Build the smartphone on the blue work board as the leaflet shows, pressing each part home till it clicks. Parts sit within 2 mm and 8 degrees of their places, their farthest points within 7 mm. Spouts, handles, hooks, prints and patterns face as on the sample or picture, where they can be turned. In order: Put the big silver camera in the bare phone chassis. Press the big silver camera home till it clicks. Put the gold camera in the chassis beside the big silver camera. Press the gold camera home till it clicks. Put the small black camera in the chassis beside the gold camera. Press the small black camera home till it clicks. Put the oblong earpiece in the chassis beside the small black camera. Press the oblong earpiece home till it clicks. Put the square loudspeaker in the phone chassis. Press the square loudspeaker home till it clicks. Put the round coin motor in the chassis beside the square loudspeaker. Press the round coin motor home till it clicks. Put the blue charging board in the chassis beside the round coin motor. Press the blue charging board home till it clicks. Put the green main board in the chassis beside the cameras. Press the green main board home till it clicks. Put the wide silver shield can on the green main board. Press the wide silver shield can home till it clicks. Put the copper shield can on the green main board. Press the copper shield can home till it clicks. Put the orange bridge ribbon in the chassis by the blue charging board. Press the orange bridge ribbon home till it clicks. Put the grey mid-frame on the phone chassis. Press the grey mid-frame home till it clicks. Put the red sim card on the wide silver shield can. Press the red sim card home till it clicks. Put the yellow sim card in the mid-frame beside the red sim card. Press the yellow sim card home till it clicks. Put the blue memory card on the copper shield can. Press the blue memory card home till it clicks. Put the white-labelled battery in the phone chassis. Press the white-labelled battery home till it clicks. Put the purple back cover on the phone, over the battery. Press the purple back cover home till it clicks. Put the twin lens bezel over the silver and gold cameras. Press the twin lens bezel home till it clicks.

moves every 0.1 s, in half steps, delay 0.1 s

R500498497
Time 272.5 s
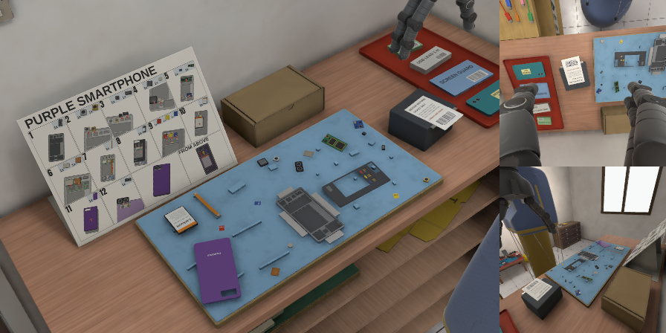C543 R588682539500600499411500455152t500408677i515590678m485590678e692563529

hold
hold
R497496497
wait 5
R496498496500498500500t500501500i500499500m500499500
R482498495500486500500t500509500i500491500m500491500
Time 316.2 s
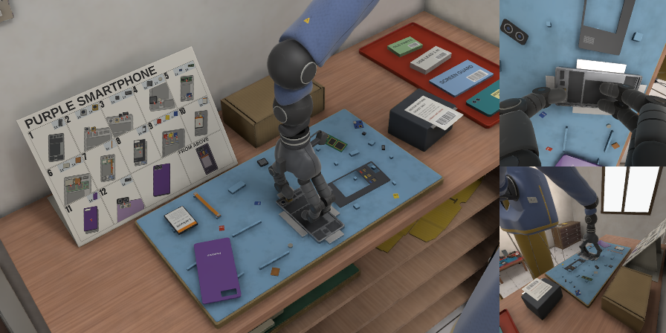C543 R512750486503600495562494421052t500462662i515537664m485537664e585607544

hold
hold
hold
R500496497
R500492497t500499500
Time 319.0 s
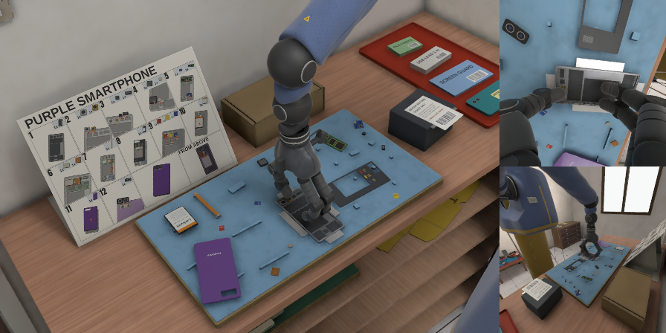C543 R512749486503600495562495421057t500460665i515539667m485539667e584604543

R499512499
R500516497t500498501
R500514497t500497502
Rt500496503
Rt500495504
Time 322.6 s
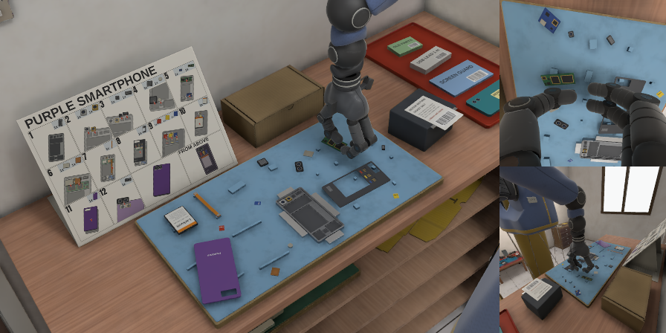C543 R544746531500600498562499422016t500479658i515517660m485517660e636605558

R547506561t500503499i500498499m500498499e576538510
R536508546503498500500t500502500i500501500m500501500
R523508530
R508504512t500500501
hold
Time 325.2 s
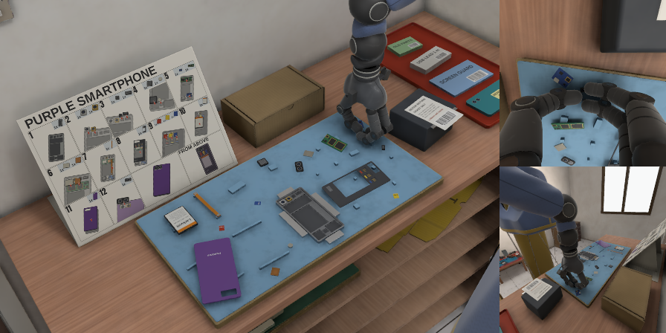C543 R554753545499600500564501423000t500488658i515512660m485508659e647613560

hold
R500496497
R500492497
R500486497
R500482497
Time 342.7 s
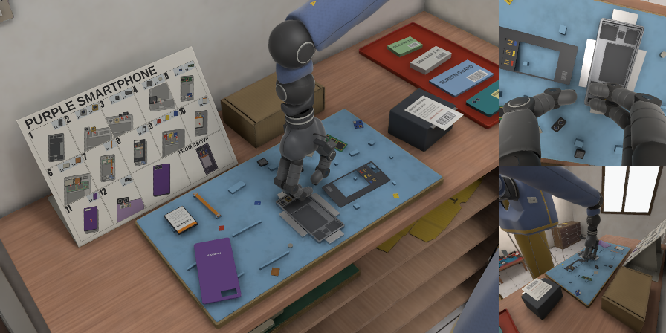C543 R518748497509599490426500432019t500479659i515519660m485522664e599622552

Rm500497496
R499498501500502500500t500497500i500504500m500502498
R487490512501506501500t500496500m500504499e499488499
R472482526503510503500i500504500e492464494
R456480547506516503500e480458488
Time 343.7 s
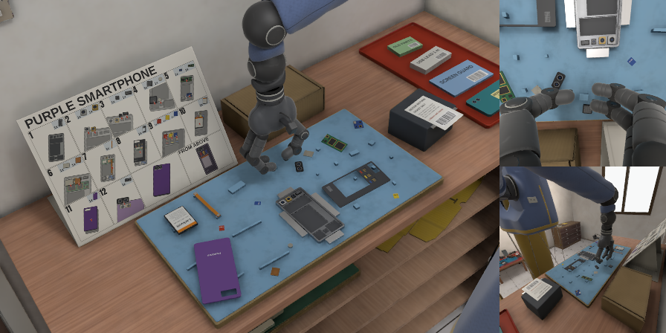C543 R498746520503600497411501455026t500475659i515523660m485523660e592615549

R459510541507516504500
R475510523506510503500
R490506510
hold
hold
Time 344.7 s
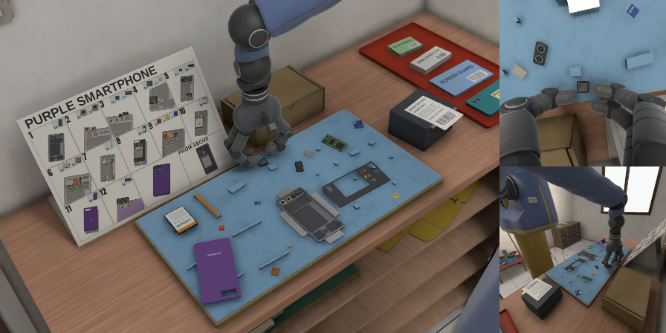C543 R492751527500600500407501463026t500475659i515523660m485523660e588619548

R500508497
R500504497
hold
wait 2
Rt500507500i500491500m500491500
Ri500489500m500489500
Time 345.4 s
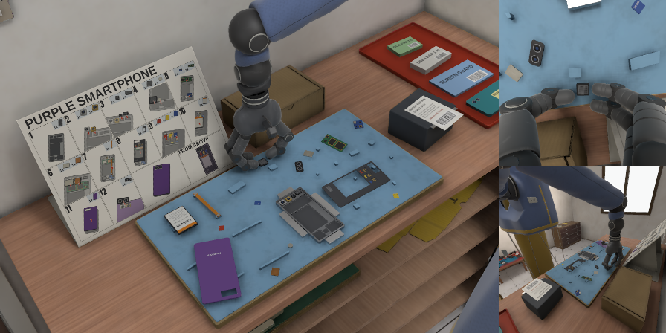C543 R492753527500600500407501463025t500476659i515523660m485523660e588621548

Ri500495500m500495500
Rt500499500i500499500m500495500
Rt500500498i500498498m500500499
Rt500502497i500496497m500498498
Rt500505498i500494498m500497498
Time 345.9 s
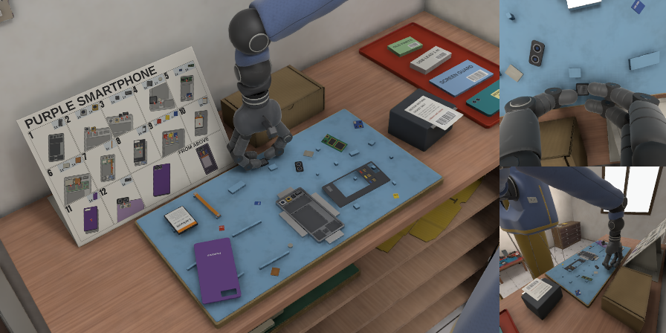C543 R492753527500600500407500463013t500480658i515517660m485514660e588621548

hold
hold
Rt500505498i500493497m500498500
hold
hold
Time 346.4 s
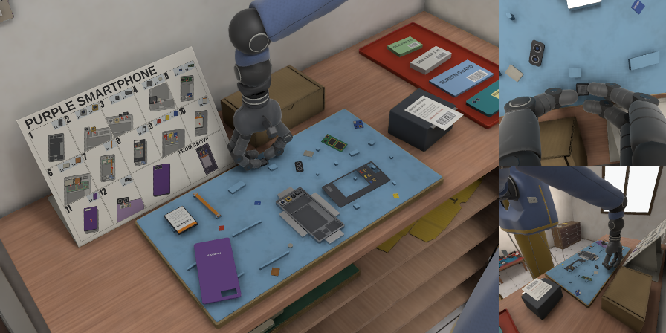C543 R492753527500600500407500463011t500481659i515517661m485511659e588621548

hold
hold
R500494497
R500488497
R500482497
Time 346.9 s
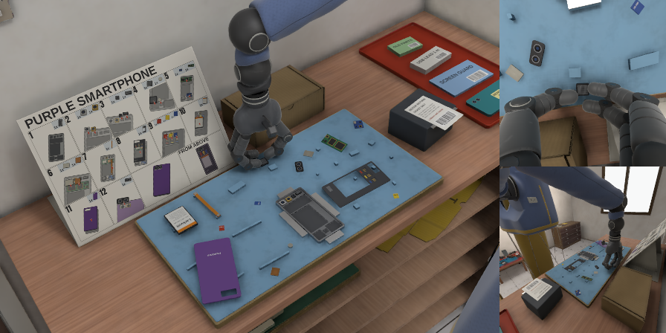C543 R492752527500600500407500463010t500481659i515517661m485510659e588620548

R503476494
R511472476500498500500e507482502
R520472454
R532476429500496500500
R540484412500494500500
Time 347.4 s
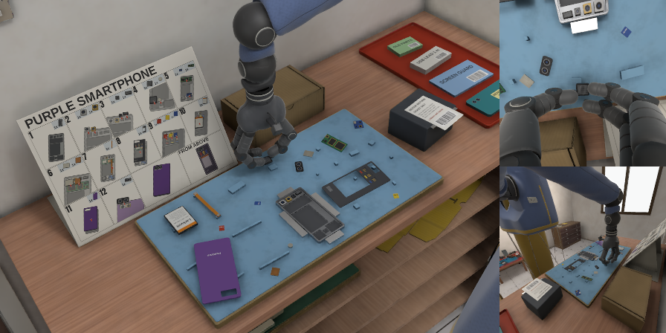C543 R496746518500600500408500461010t500481659i515517661m485510659e591616548

R542490405499492499500e504494502
R543494404499492499500e493494496
R542496402499494499500
R543500404499494499500
R542502405499494499500e482508492
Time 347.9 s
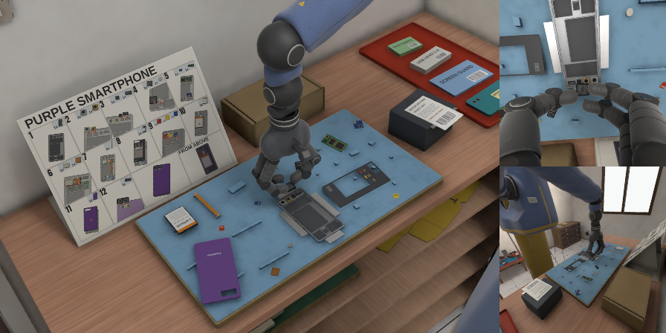C543 R509745492500600500411500455010t500481659i515517661m485510659e590616548

R541504406499494499500
R540506412499494499500
R537510420499494499500
R527514441500496500500
R515516464500498500500e486514494
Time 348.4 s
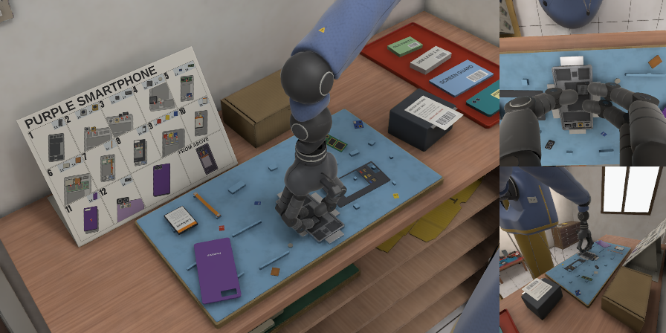C543 R519748470500600501413500450010t500481659i515517661m485510659e583619545

R506508483499498499500
R502500493
hold
hold
R500504497
R500510497
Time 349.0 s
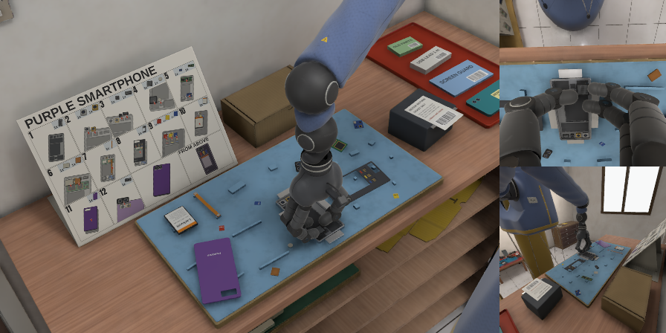C543 R520749468500600500414500450010t500481659i515517661m485510659e582620544

R501510499
R501506499
R500502497
hold
hold
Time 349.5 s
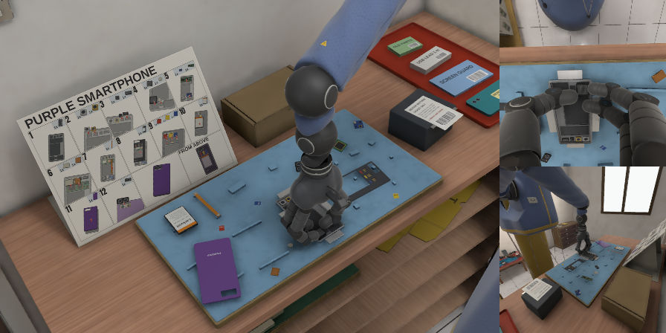C543 R520751468500600500414500450010t500481659i515517661m485510659e582621545

Rt500503499i500496498
R500498497t500500499i500499500
R500496497t500498500i500502500m500502500
Rt500497500i500503500m500503500
R500496497t500495500i500505500m500507500
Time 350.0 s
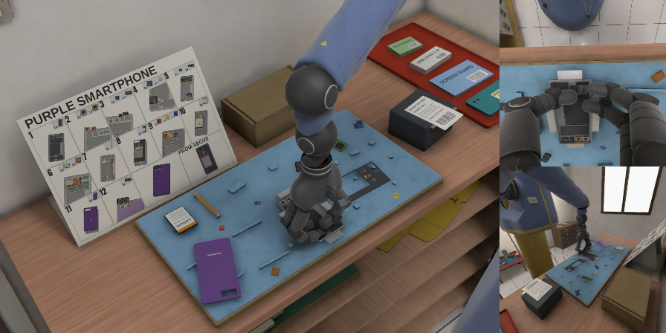C543 R520751468500600500414500450013t500479659i515518661m485512659e582621545

R499494496t500497500i500505500m500510501
R495496489501490499500i500503499
R491498479501478499500
R487500474500472500500
R488500476500474500500
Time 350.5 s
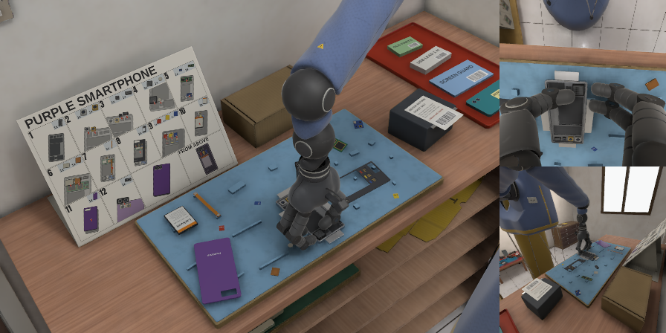C543 R519751465501600500420501440023t500476659i515522660m485521660e579621543

R495500486501486501500
R497502494e499500499
R501510499500500500500e500506500
R501516499e504516504
R501522499e504522504
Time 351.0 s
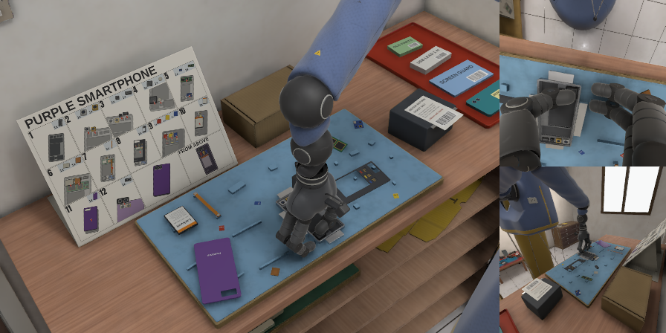C543 R517752463500600501426501433022t500478657i515522660m485521660e576621541

R503528500e503524503
R500526497t500498505e504522504
R499520496t500496507e504516504
R497506494t500496508i500500501e508510506
R496490493t500495509e508500506
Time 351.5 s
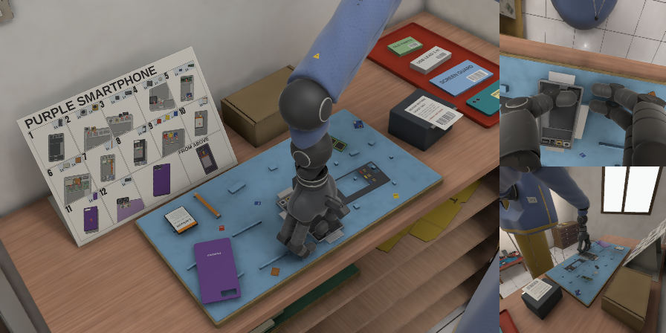C543 R518753463501600501426502433021t500478655i515522660m485521660e575621540

R497482494t500495508e513492507
R500480497
R503484497t500501499
R500488497t500502497
hold
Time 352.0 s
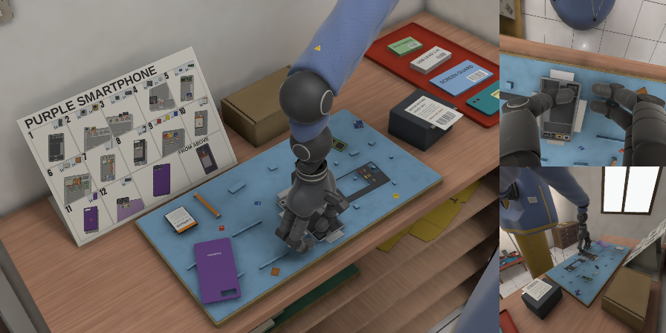C543 R517749463500600501425501433024t500475661i515522660m485521660e576619541

Rt500501498
R499496496500502500500t500505499i500495500m500497501
R494486497500512500500t500503498i500498499m500499500
R486478497500528500500t500508496i500493497m500494498
R473478495500556500500t500501499i500498499m500498499
R463486496501578501500t500505498i500494498m500494498e486510491
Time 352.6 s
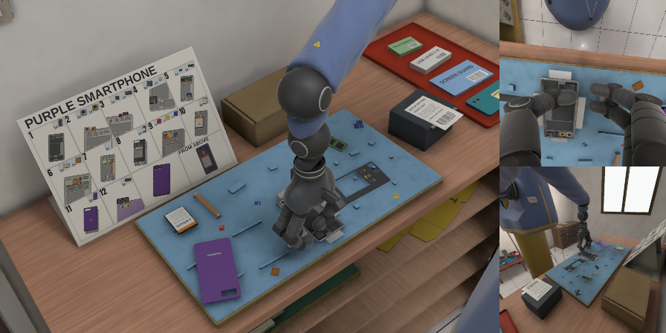C543 R515746463500600500415500447013t500482657i515518659m485518659e575619541

R460498496501582501500t500499502i500501501m500500501e475484482
R465506495500574500500t500502500i500498500m500498500e474480481
R473510495500552500500t500498502i500502502m500502502e483502491
R489516497500530500500e494520500
R494510500501514501500
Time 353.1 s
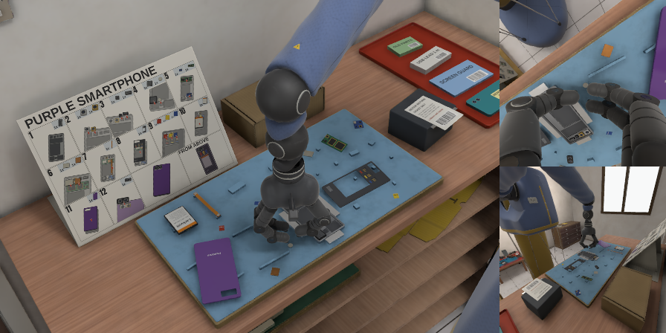C543 R506747462501600500400501508011t500482658i515516659m485516660e569618537

hold
R500496497
hold
R500498497
hold
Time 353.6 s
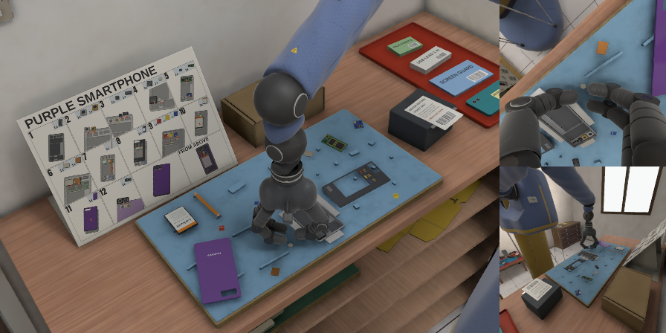C543 R506749462501600501401500511013t500481658i515517660m485517660e569618537

R499502499
R500510500
R501516499499500499500
R500516497
R500512497
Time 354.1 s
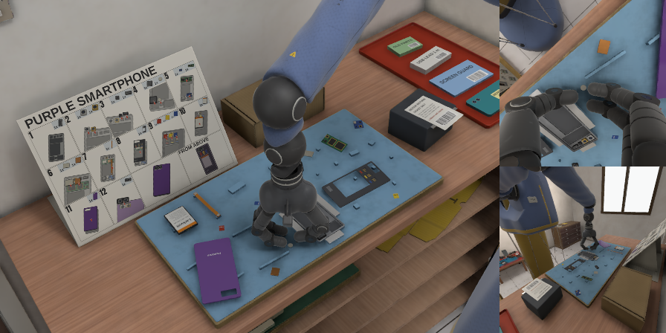C543 R506752463501600500401501511013t500481658i515517660m485517660e569621537

R500506497
R500502497
hold
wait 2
Rt500505500i500495500m500495500
hold
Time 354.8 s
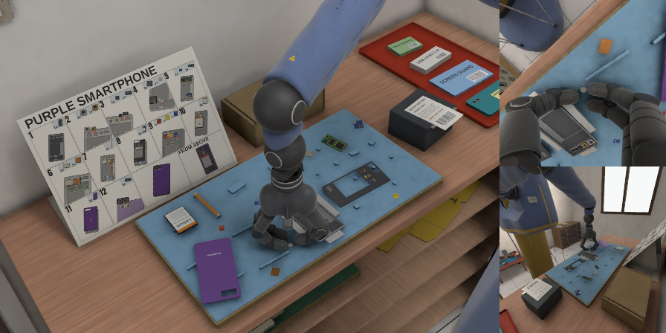C543 R506753463501600500401501511013t500482658i515517660m485517660e569622537

Rt500505500i500495500m500495500
Rt500504500i500495500m500495500
Rt500503500i500495500m500495500
Rt500499500i500499500m500499500
Rt500501498i500498498m500500499
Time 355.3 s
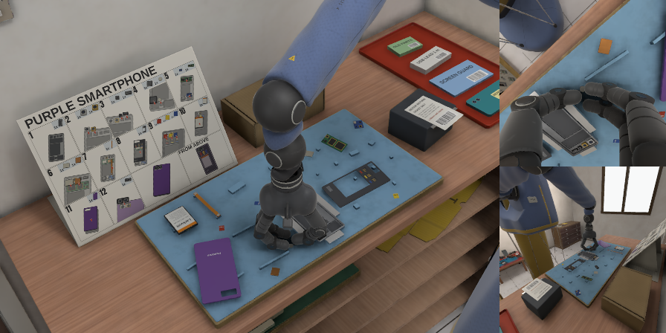C543 R506753463501600500401501511001t500487659i515512661m485509660e569622537

R500500497t500503497i500497497m500499498
Rt500504497i500496497m500498498
hold
Rt500504498i500495498m500498499
hold
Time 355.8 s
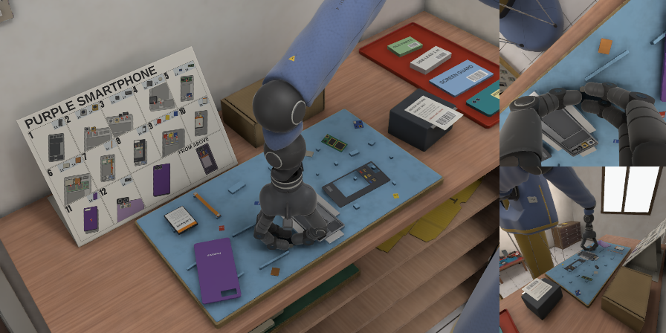C543 R506753462501600500401501511001t500487658i515512660m485508658e569622537

hold
R500496497i500494497
R499490499
R499482499
R503476497
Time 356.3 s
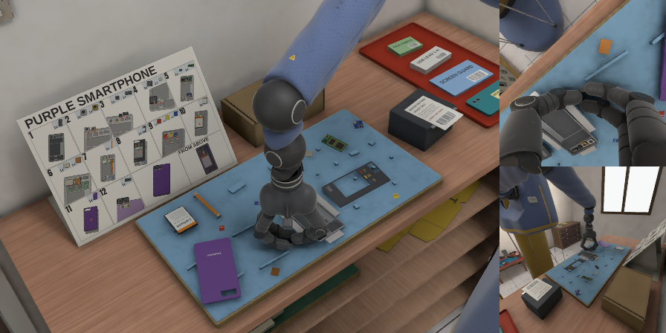C543 R506752463501600500401501511000t500487658i515512661m485507658e569621537

R511472500500496500500
R522470509500490500500e527474513
R546476520500480500500e545472524
R567486527500472500500e559482533
R569500529500472500500e564496536
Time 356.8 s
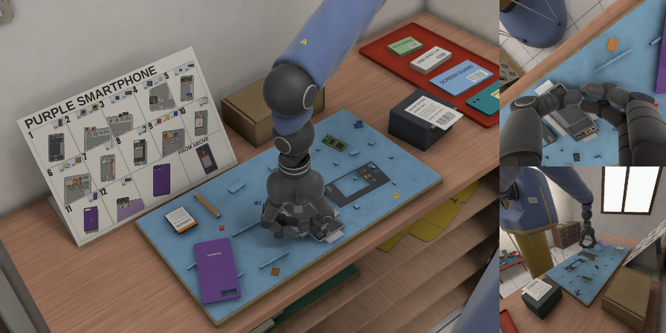C543 R512746465501600500400501503000t500487658i515512661m485507658e575615540

R557516523500476500500e552508528
R535520514501484499500
R513514505501492499500
R504510499
hold
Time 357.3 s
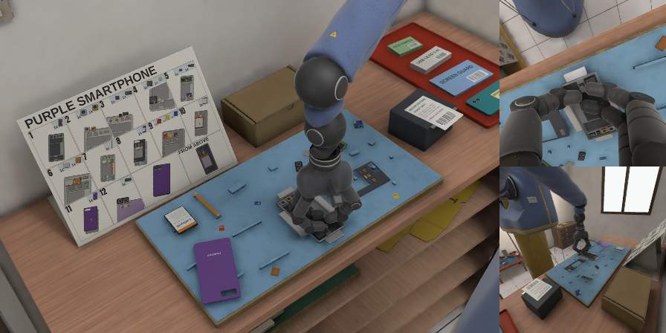C543 R524749471500600500401500483000t500487658i515512661m485507658e585616546

hold
hold
R500504497
R500512497500502500500
R500510497
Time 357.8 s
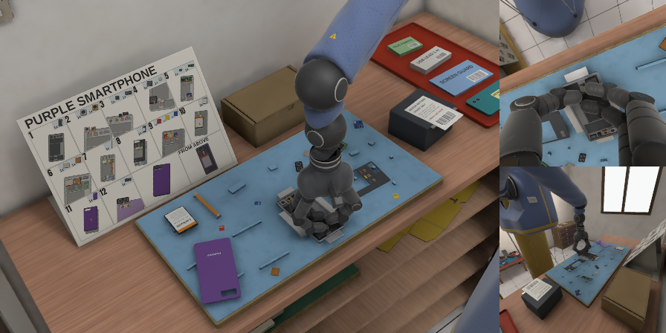C543 R525750471501600500401501484000t500487658i515512661m485507658e585617546

R500506497
hold
hold
Rt500503499i500495497
R500498497t500501500i500498499
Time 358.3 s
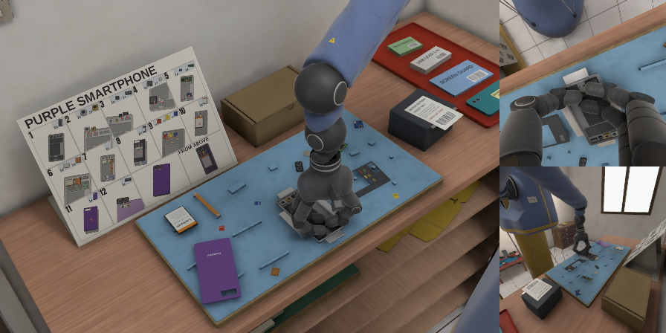C543 R524752471500600500401500485000t500487658i515512660m485507658e585618546

R500496497t500499500i500501500m500501500
Rt500498499i500503500m500502500
R499496499t500496499i500504500m500504500
R499494496500496500500t500490500i500510500m500512501
R496494490499476501500t500490501i500510500m500514502
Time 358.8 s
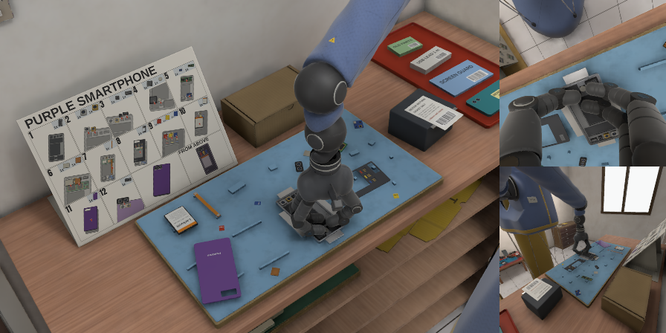C543 R524751471500600500401500484006t500484658i515515660m485510658e585618546

R492494483494456503500m500512502
R489496477493448501500e500496500
R489498477493446501500e493492496
R488498478492446500500t500499500
R489498480492450500500
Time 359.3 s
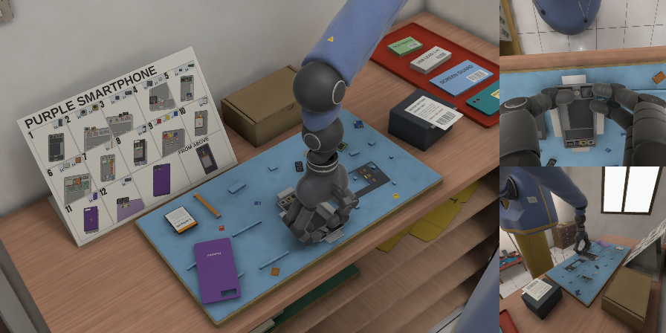C543 R522751466500600494417497444026t500475659i515524660m485523660e583616545

R493500487496470498500
R497502494
R500508497
R501516499
R501522499
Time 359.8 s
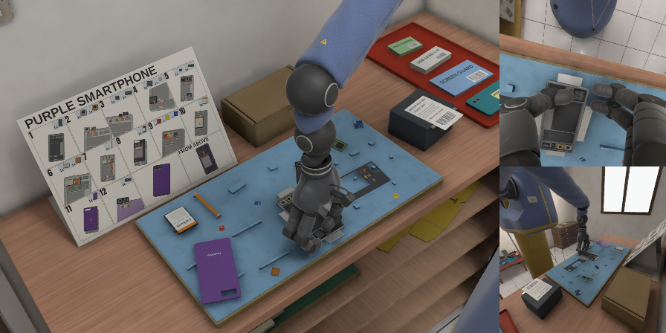C543 R521752464502600492429496429026t500475657i515524660m485523660e582617544

R501526499499500501500
R500524497t500497505
hold
R497506494t500495508
R496490493t500495509e508492503
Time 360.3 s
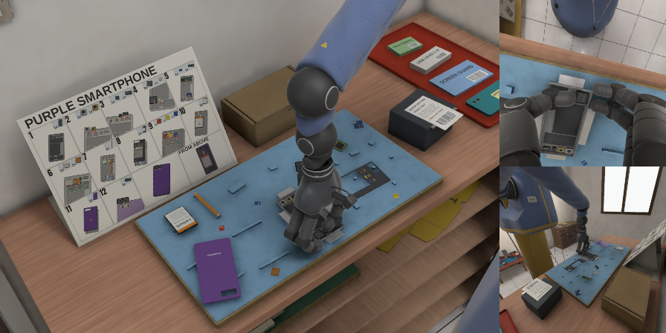C543 R521753465502600492429496429024t500478653i515524660m485524660e582618544

R497480494t500494509
R499476496t500495507
R500480497
Rt500502498
Rt500503496
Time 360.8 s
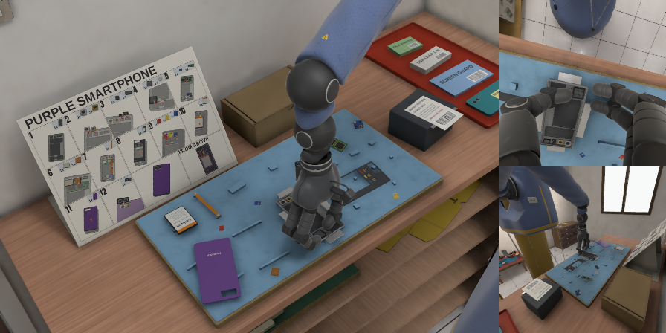C543 R521749464502600491429495429030t500471664i515524660m485524660e583615544

Rt500503496
R501498499501502501500t500502498i500499500
R504500504503518500500m500499500
R507500510504534499500t500501499
R508500512507540499500
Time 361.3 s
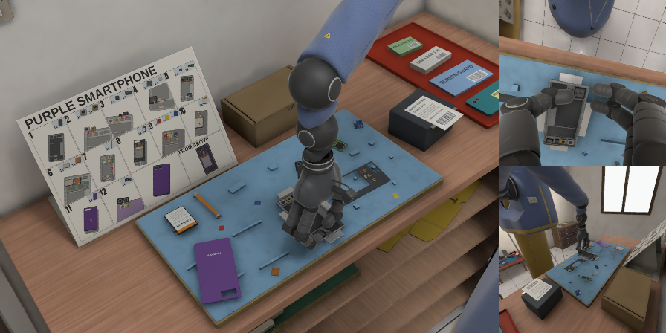C543 R521749465501600492423496437026t500475659i515523660m485523660e584616545

R508498512507540499500e506502503
R508498512507540499500e506500503
R508500512507540499500e508504506
R508500512506540500500e506504503
R508498512506536500500
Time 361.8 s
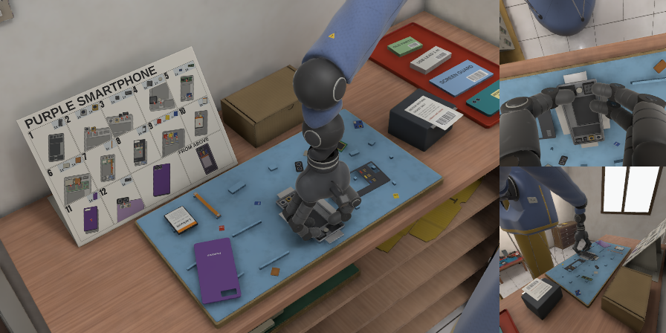C543 R524749470500600498404500471025t500476659i515523660m485523660e585616546

R506498506504522499500
R501500499
hold
R500498497500500500500
Rt500495500i500504500m500504500
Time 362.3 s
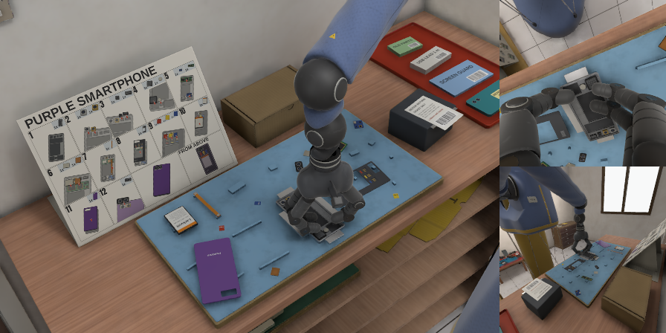C543 R524749471501600500401501484025t500476658i515523660m485523660e585616546

R500496497t500488501i500513502m500513502
Rt500486505i500515506m500515506
R493496496t500490505m500512506
R487496493
R483496491
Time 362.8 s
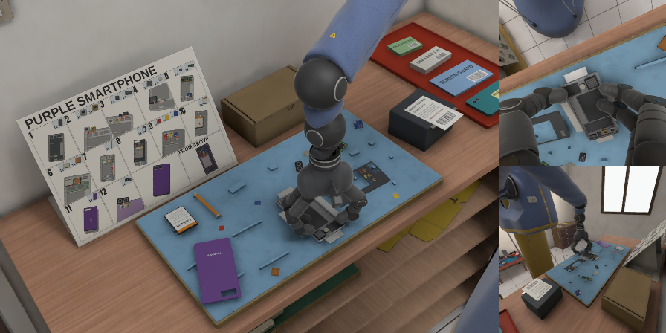C543 R524749471500600500401501484054t500461663i515538666m485538666e584616545

R483498491
R483498491
R483498491
R485498490t500499501
R485498490
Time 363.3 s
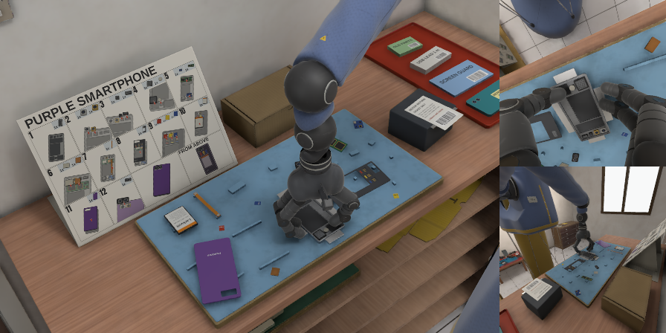C543 R519749469501600500401501484055t500461664i515538666m485539666e580616543

R483498491
R485498493
R492500494
R497502497
R501510499
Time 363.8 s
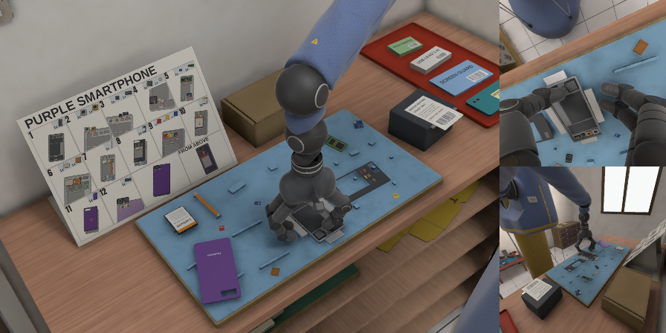C543 R516749467501600500401501484056t500460665i515538666m485539666e578617542

R503518497
R501524499t500499501
R501532499e503524503
R499530499t500497504e501518501
R499528499e508522506
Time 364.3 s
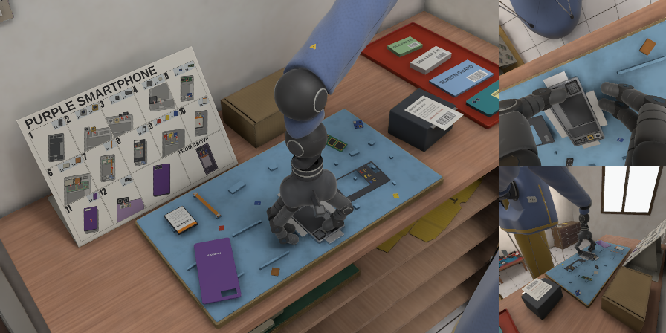C543 R516752468502600501401502484053t500463660i515538666m485538666e576618541

Rt500496506i500501501
R500524497t500495508i500502502
R497508497m500501502
R496490496t500494509
R497482497t500494506
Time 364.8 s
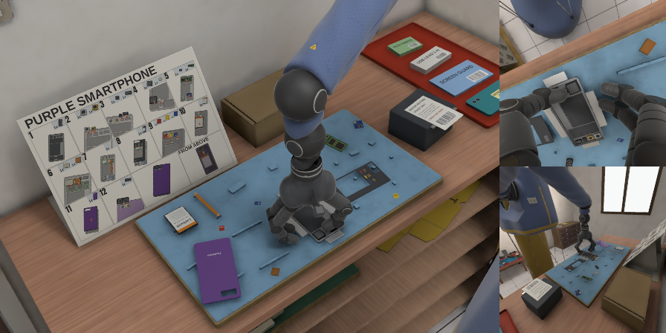C543 R516751468503600500401503484055t500462664i515539667m485539667e577617541

R500478497t500496503m500500499
R503482497t500499500i500499500
R502490496t500502497
Ri500499499
hold
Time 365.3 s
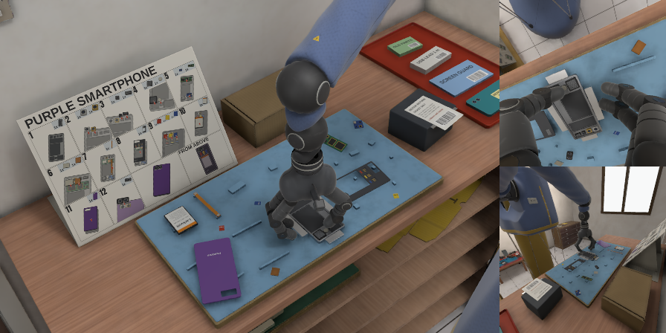C543 R516747467501600500401501484058t500458667i515539667m485539666e578616542

R501498501t500503497i500496494m500495494
R509494519500502500500t500512493i500488494m500487494
R517490541500506500500m500488495
R527490566500510500500i500490498m500490498
R535492583500512500500t500504499i500489499m500488500e581492536
